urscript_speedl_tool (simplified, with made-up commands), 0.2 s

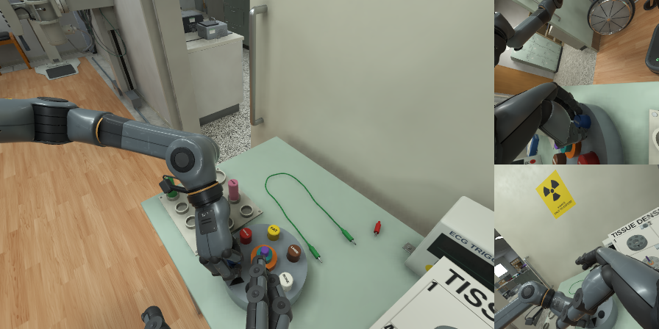R -42 274 101, -29 29 91, 94 -11 33, 96, tips 17 -13 122, 29 106 123, 6 107 125, -18 107 121. L -39 478 245, 42 91 4, 1 -4 100, 25, tips 16 -24 124, 25 -65 125, 6 -64 125, -13 -42 57. Base. Camera 554, -1 67 74, 100 2 0

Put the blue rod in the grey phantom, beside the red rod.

right: speedl(in_tool([0.000, 0.000, 0.000, 0.00, 0.00, 0.00]), a=5)
right: rq_move(0)
right: set_thumb([0.000, 0.000, 0.000])
right: set_index([0.000, 0.000, 0.000])
right: set_middle([0.000, 0.000, 0.000])
right: set_ring([0.000, 0.000, 0.000])
left: speedl(in_tool([-0.036, 0.019, -0.083, 0.00, 0.00, 0.00]), a=5)
left: rq_move(135)
left: set_thumb([0.005, 0.044, -0.005])
left: set_index([0.006, -0.057, -0.005])
left: set_middle([0.000, -0.066, -0.005])
left: set_ring([-0.001, 0.006, 0.028])
set_base([0.000, 0.000, 0.00])
